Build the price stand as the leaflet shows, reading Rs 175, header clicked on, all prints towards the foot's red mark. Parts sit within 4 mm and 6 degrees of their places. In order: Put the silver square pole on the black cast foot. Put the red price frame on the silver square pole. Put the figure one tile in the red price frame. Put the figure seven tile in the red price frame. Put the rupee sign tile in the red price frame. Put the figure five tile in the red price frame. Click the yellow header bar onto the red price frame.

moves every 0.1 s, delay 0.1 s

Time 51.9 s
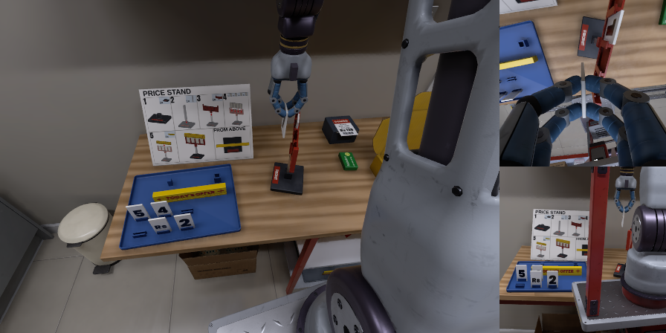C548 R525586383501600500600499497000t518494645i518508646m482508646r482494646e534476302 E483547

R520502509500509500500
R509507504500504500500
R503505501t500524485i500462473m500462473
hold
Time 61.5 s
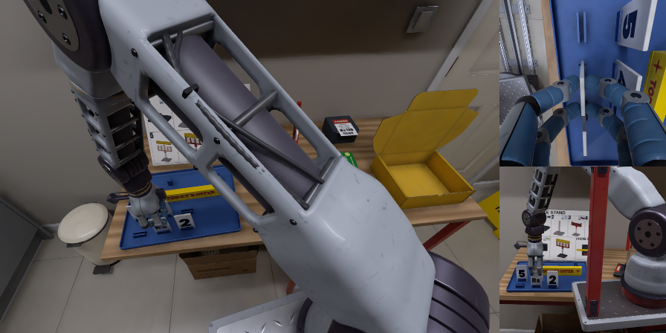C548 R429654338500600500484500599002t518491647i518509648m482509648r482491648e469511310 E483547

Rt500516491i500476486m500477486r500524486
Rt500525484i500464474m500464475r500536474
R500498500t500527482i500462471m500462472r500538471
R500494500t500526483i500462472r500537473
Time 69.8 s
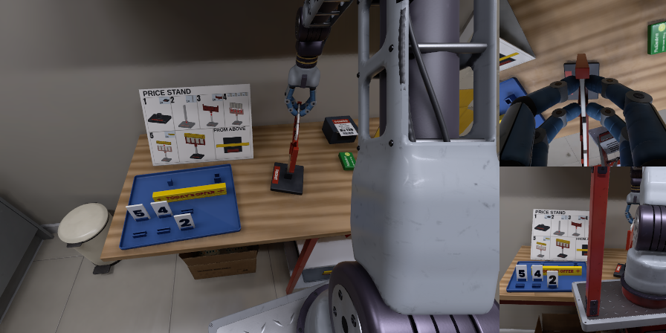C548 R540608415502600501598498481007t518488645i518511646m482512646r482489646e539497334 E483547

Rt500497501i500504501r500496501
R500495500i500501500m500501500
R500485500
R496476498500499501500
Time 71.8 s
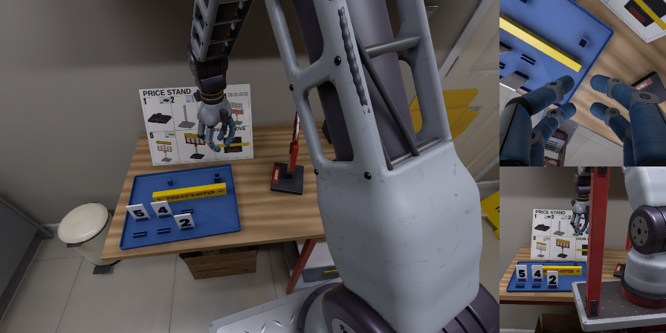C548 R473618382501600501571499571017t518483646i518517647m482517646r482483647e507492320 E483547

R451516476500479500500
R451516476500480500500
R451516475499480500500
R451516476499480501500
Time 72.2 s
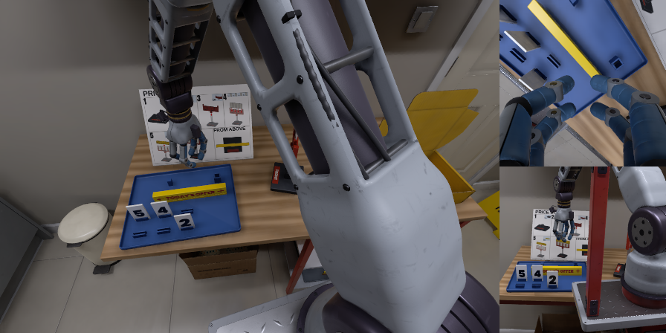C548 R452625372501600501547499588017t518483646i518517647m482517646r482483647e495496318 E483547

R451516475499480501500
R451516476500479501500
R451516476500479501500
R452516476500480500500
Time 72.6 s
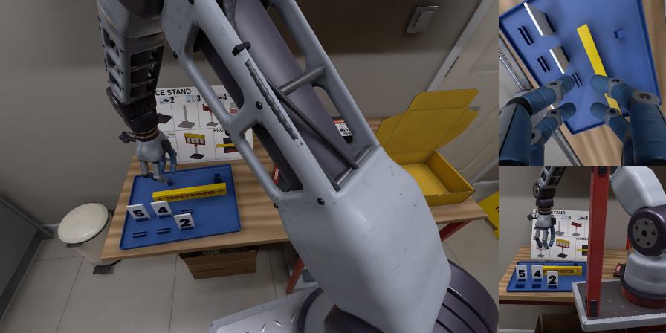C548 R432631362500600500519500598017t518483646i518517647m482517646r482483647e482503315 E483547

R452516476500480500500
R455516477500481501500
R461515480499484501500
R471515486499488500500
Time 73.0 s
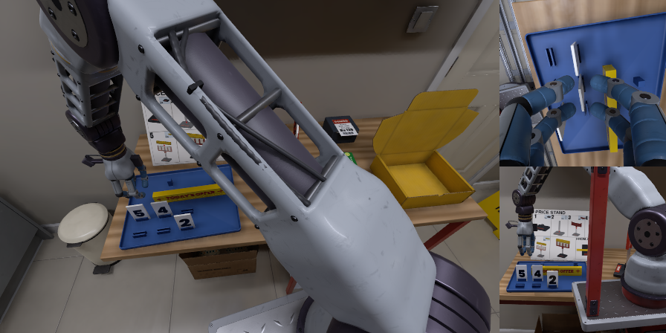C548 R413638352500600500491500600017t518483646i518517647m482517646r482483647e470511312 E483547

R484517492500493500500
R494514497
R499507499
R500502500
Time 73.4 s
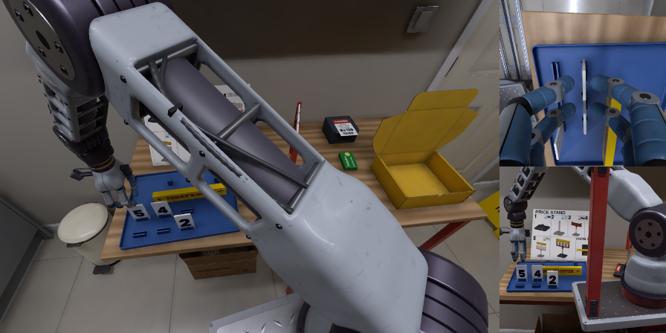C548 R406644349501600500483500598017t518483646i518517647m482517646r482483647e464518310 E483547

hold
hold
R500506501i500499500r500502500
R500513501t500504499i500494498m500495498r500507498
R500519501t500501500i500499500m500499500r500501500
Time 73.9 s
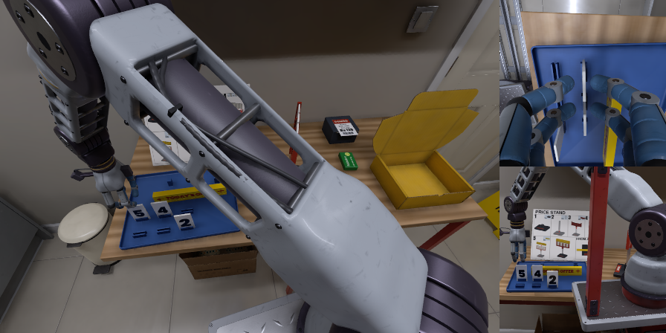C548 R406644350500600500483500599017t518483646i518517647m482517646r482484647e463518311 E483547

R500520500500501501500t500502500i500497500m500498500r500503499
R500518500t500499501i500501501m500501501r500498501
R501513500
R500507500
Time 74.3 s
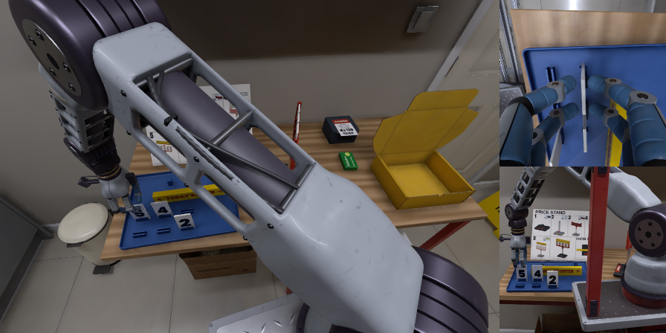C548 R406652350500600500484500599012t518485646i518514646m482515646r482487646e461523312 E483547

Ri500501500
R500500500
hold
Rt500503500i500498500m500499500r500502500
Rt500506500i500495500m500496500r500505500
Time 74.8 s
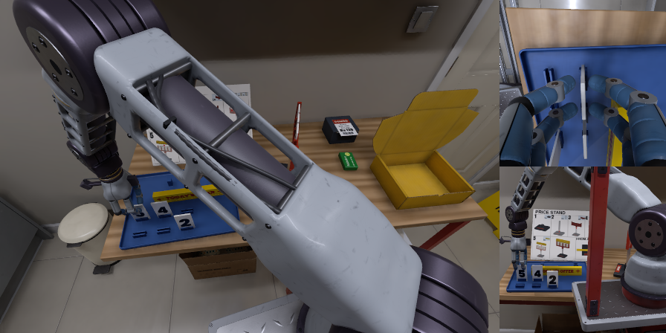C548 R406654350500600500484500599014t518485647i518515646m482515646r482486647e461524313 E483547

Rr500506499
Rt500506499i500495500m500496500r500506499
Rt500506500i500495500m500496500r500505500
Rt500501500i500499500m500496500r500504500
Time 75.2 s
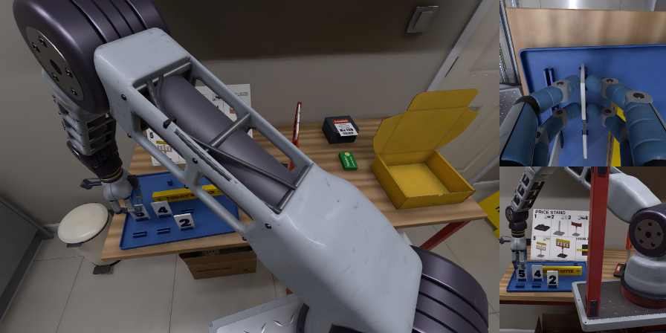C548 R407654350500600500484500599004t518491647i518510647m482511646r482491646e461524313 E483547

Rt500505497i500492496m500493497r500507497
Rt500516491i500476487m500478488r500521488
Rt500525484i500464476m500466477r500534476
Rt500527482i500462473m500463474r500536473
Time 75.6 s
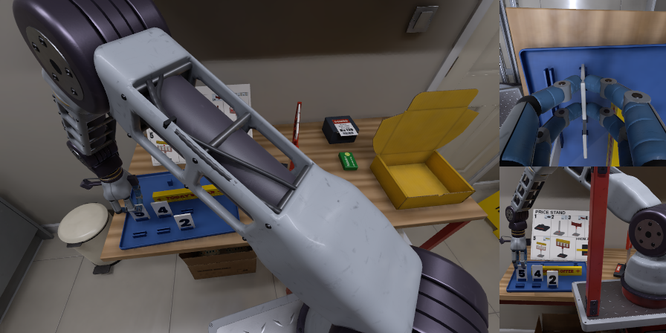C548 R407654350500600500484500599000t518493646i518509646m482509646r482493646e461524313 E483547

R500499500t500526483i500463474m500464475r500535474
R500496500r500535475
R500492500
R500488500
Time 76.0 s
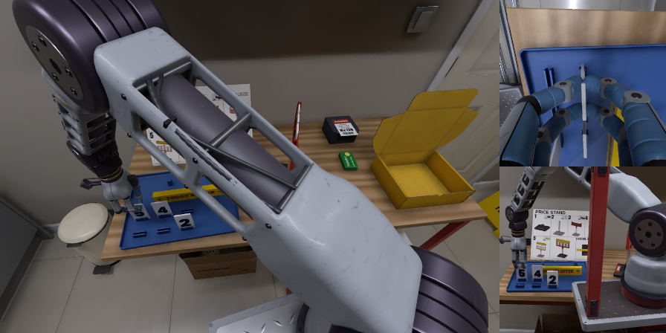C548 R407653350500600500484500599000t518494645i518508646m482509645r482494645e461524313 E483547

R500484500
R499479500
R500474500
R504468501500502500500
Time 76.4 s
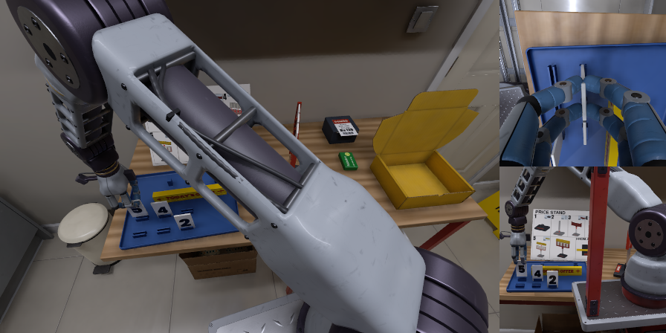C548 R406647350500600500484500599000t518494645i518508646m482509645r482494645e463520311 E483547

R511462503500505500500
R526465505500511499500
R541472508500517499500
R549477510500521500500
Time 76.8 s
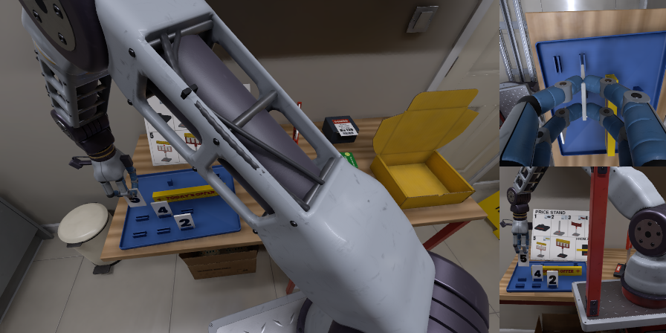C548 R412633351500600500491500600000t518494645i518508646m482509645r482494645e470509309 E483547

R550478510500523500500
R550478510500523500500
R551479510500522499500
R551479510500522499500
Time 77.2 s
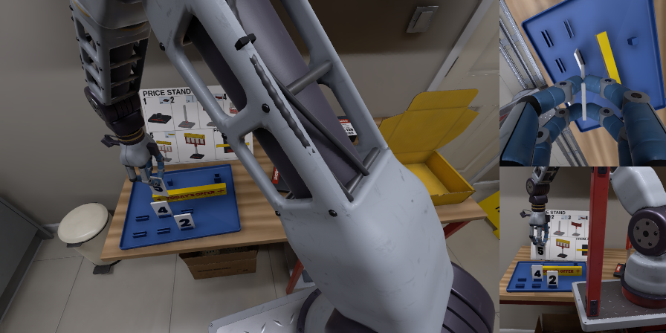C548 R432624355499600501523500597000t518494645i518508646m482509645r482494645e484497309 E483547

R550479510500522499500
R550478510500522499500
R550478510500522499500
R551478510500522500500
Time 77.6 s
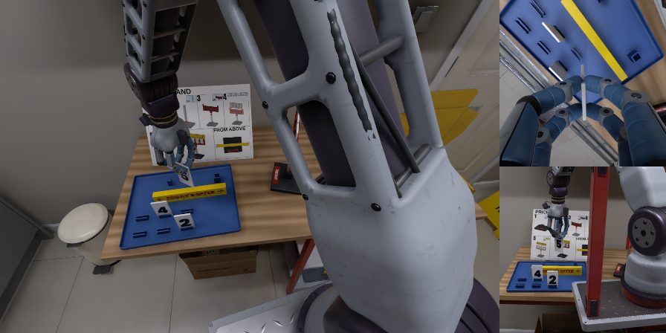C548 R453615359500600501552499585000t518494645i518508646m482509645r482494645e498487307 E483547

R551479510500522500500
R551479510500522499500
R550479510500522499500
R550478510500522499500
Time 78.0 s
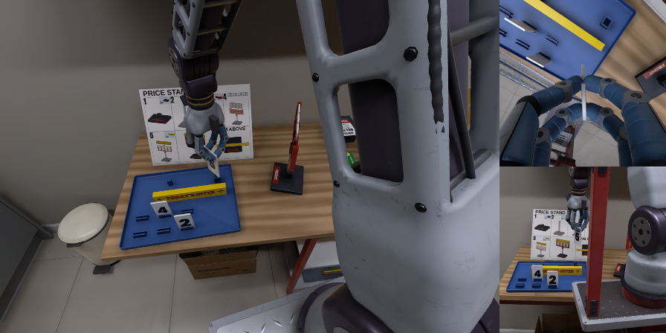C548 R474606363500600501576500565000t518494645i518508646m482509645r482494645e511480303 E483547

R550479509500522499500
R550479510500522499500
R550479510500522499500
R551479510500522499500
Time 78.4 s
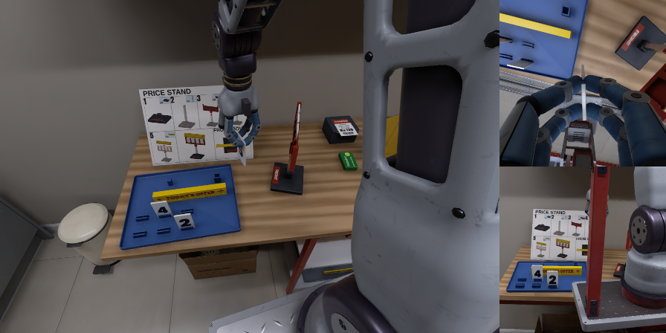C548 R495597367500600501593499538000t518494645i518508646m482509645r482494645e523476298 E483547

R551478510500522499500
R550478510500522499500
R548480510500521499500
R543482509500519499500
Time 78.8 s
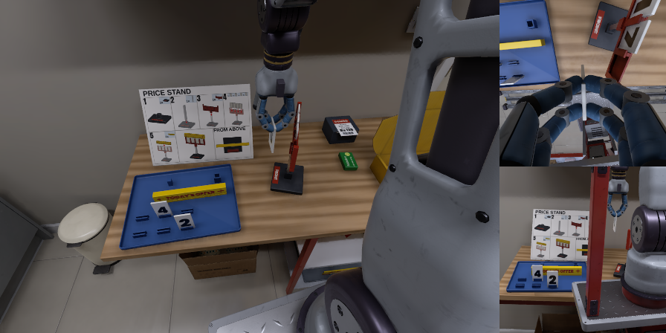C548 R516588370501600501600499507000t518494645i518508646m482509645r482494645e532473294 E483547

R536486507500516499500
R524497505500511499500
R512507503500505500500
R504508501
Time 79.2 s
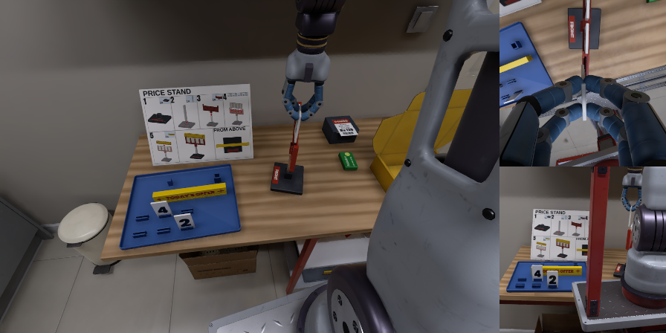C548 R531583373501600500599499483000t518494645i518508646m482509645r482494645e536472293 E483547

R501503500500500499500
hold
hold
hold
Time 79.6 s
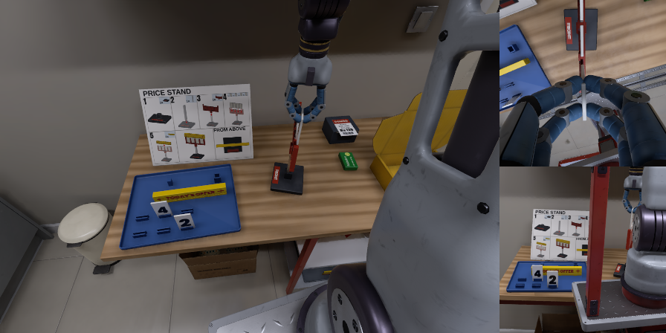C548 R532585374502600500598498482000t518494645i518508646m482509645r482494645e536473294 E483547

R500501502499501501500
R500502504
R501503505499501500500
R500503503
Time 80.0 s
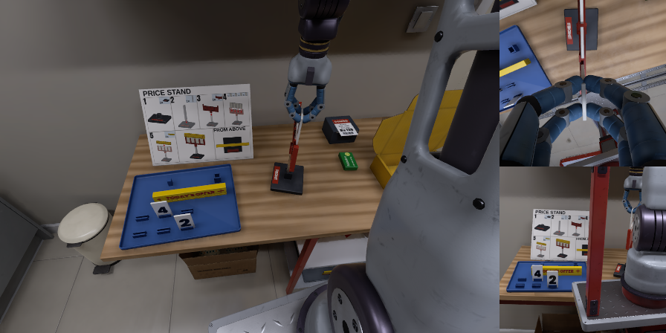C548 R532586375501600499598499481000t518494645i518508646m482509645r482494645e537473295 E483547

R500505502
R500506500
R500506499t500525485
R500506499
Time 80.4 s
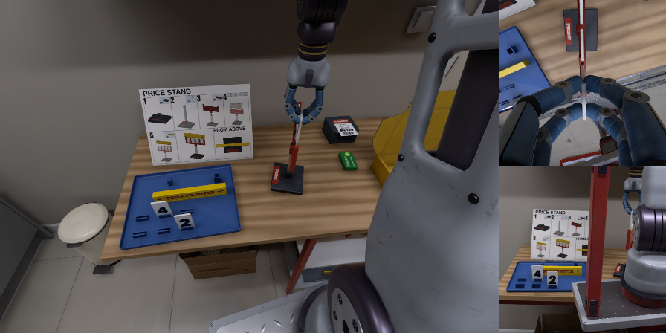C548 R532588375501600499598498481000t518494645i518508646m482509645r482494645e536474297 E483547

R500506499
R500506499
R500505499
R500505499
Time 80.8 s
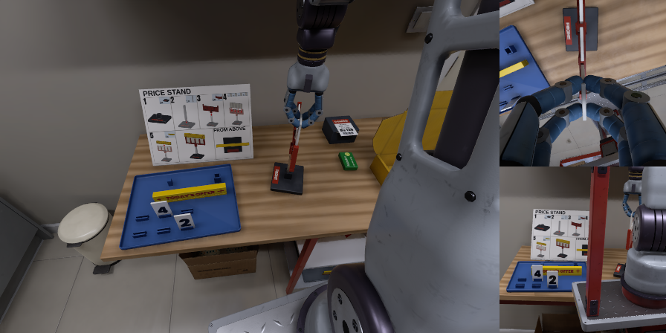C548 R532590375501600499598498481000t518494646i518508646m482509645r482494645e536474298 E483547

R500505499
R500505500
R500505500
R500505499
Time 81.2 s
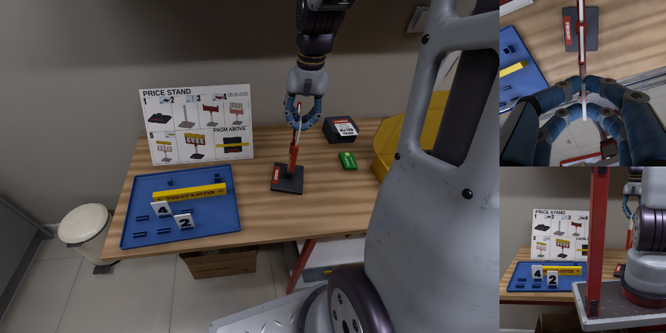C548 R532592375501600499598498481000t518494646i518508646m482509645r482494645e536475299 E483547

R500505499
R500505500
R500505500
R500504500
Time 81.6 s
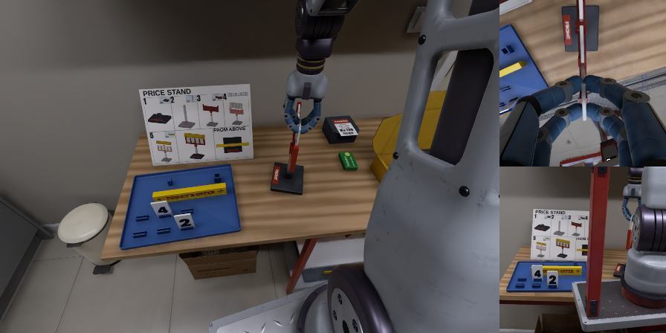C548 R532594374501600499598498481000t518494646i518508646m482509645r482494645e536475300 E483547

hold
hold
hold
R499507500
R499516500
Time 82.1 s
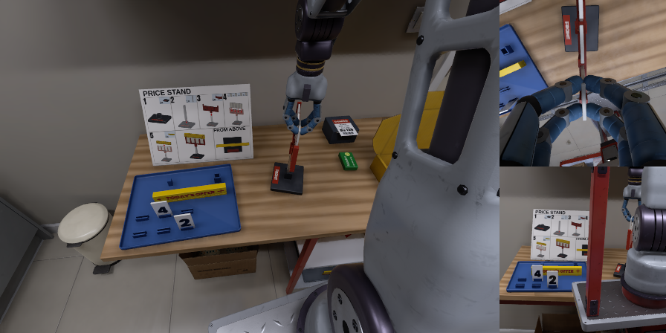C548 R532595374501600499598498481000t518494646i518508646m482509645r482494645e536475301 E483547

R500522500
R500522499
R500519499
R500515499
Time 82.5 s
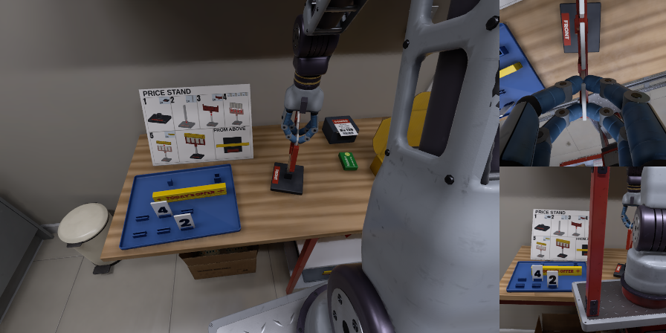C548 R532604374501600499598498481000t518494646i518508646m482509645r482494645e536477305 E483547

R500511500
R500508500
hold
hold
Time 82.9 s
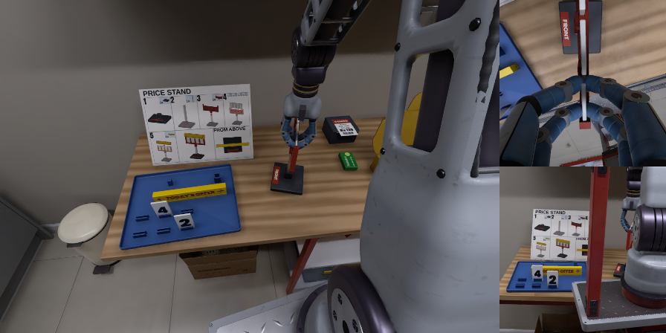C548 R532608374501600499598498481000t518494646i518508646m482509645r482494645e536479309 E483547

hold
Rt500513493i500479489m500480490r500520489
Rt499500500i500499500m500499500r500501500
Rt500499500i500501500m500501500r500499500
hold
Rt500500499i500500499m500500499r500500499
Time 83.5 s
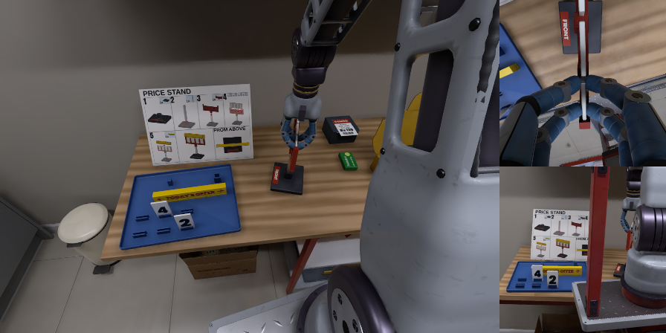C548 R532608374501600499598498481002t518492646i518510647m482510646r482492646e536479309 E483547

Rt500500499i500500499m500500499
Rt500495500i500504500m500504500r500496500
Rt500490500i500509500m500510500r500489500
Rt500487501i500512501m500513501r500486501
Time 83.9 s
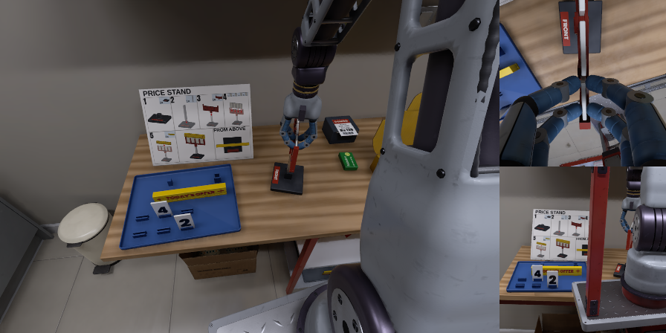C548 R532608374501600499598498481005t518490646i518511646m482512645r482491646e536479309 E483547

Rt500489501i500510501m500511501r500488501
Rm500506501
Ri500503500m500502500
Rr500498500
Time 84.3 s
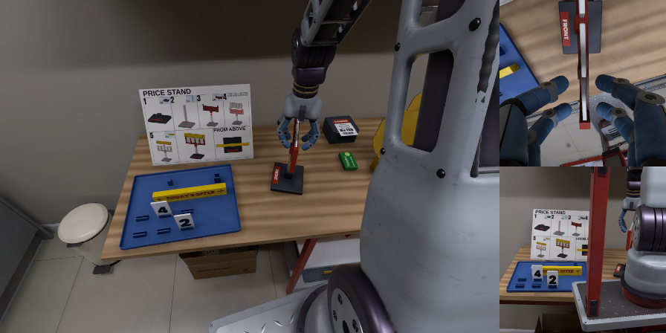C548 R532608374501600499598498481031t518476647i518523647m482524647r482477646e536479309 E483547

hold
R500495500
R500486500
R496478500500497501500
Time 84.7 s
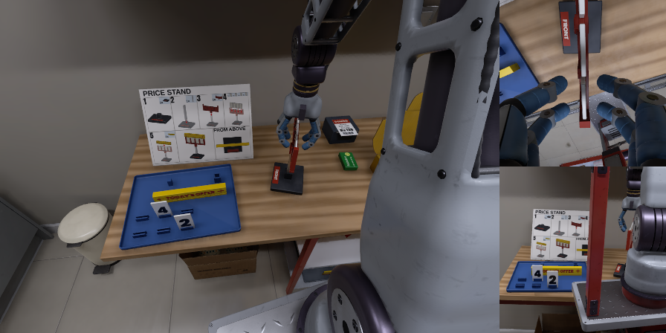C548 R532607374501600499598498481033t518475647i518524647m482525646r482476647e536479308 E483547

R488475500500492501500
R474486500500484500500
R460505500500475500500
R451521499500469500500
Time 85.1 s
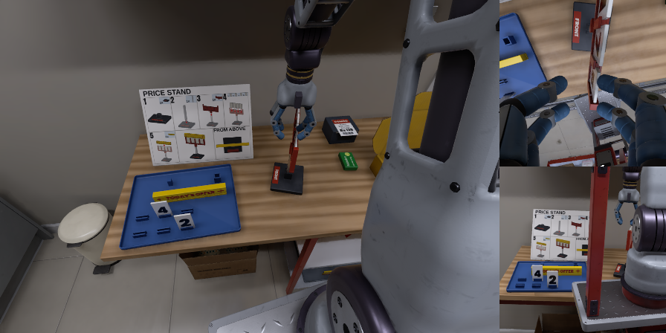C548 R525600374501600499600499497033t518475647i518524647m482525646r482475647e534476303 E483547

R449526499500467500500
R449526498500467501500
R449527499500467501500
R449526499500467501500
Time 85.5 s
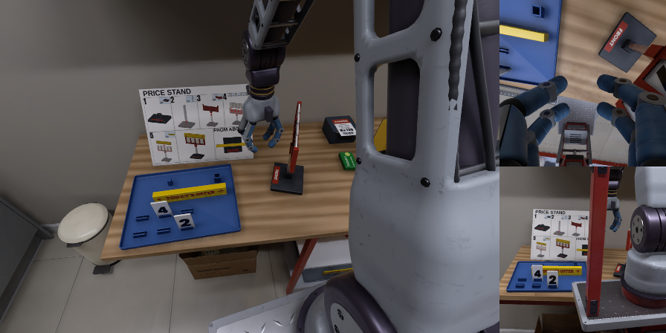C548 R504610374501600499590499543033t518475647i518524647m482525646r482475647e524481310 E483547

R448526499500467501500
R449526499500467501500
R449526499500467501500
R449526499500467501500
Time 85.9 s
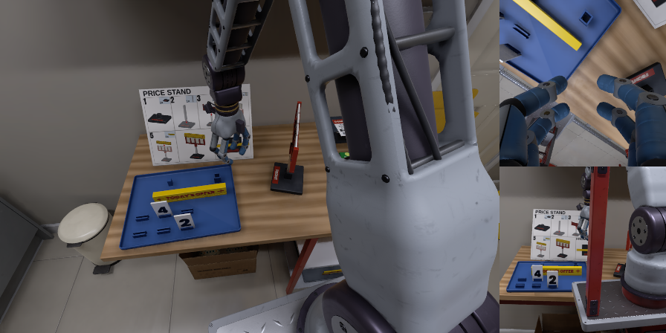C548 R483621374501600500561499580033t518475647i518524647m482525646r482475647e512488317 E483547

R449526499500467501500
R449526499500468501500
R449526499500468501500
R453525499500470501500
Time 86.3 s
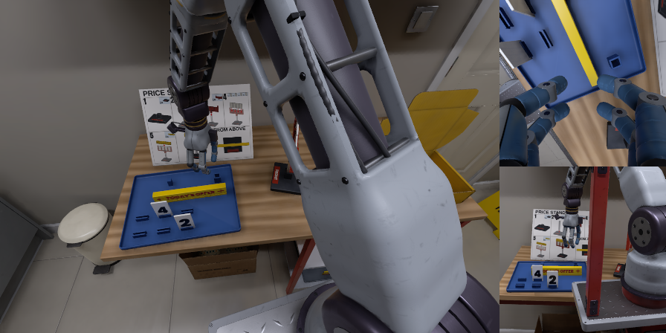C548 R461632373501600500518500598033t518475647i518524647m482525646r482475647e498497322 E483547

R459523499500474501500
R471521499500481501500
R484519499500489501500
R494515500
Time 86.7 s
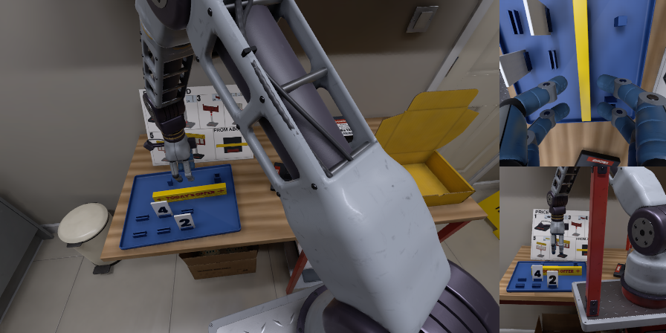C548 R446641373501600500484500599033t518475647i518524647m482525646r482475647e486507325 E483547

hold
R500502500
hold
hold
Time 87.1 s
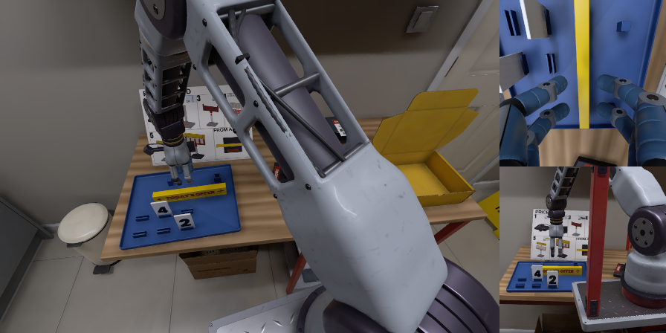C548 R445644373500600500483500599033t518475647i518524647m482525646r482475647e484510326 E483547

R500508500t500501500i500499500m500499500r500501500
R500518500
R499528500
R500532499
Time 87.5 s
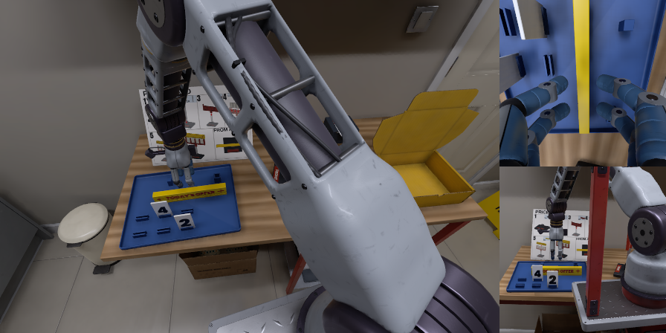C548 R445649373500600500483500599031t518476647i518524647m482524646r482476646e483512327 E483547

R500533500
R500531500
R500525500
R500518499
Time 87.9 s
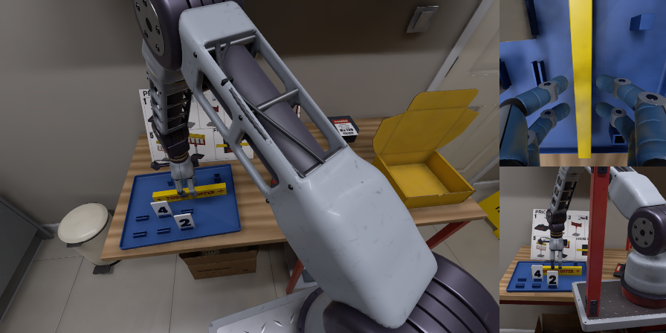C548 R445662373500600500483501599031t518476647i518523647m482524646r482476646e480521331 E483547

R500509500
hold
hold
hold
Rt500502500i500498500m500499500r500501500
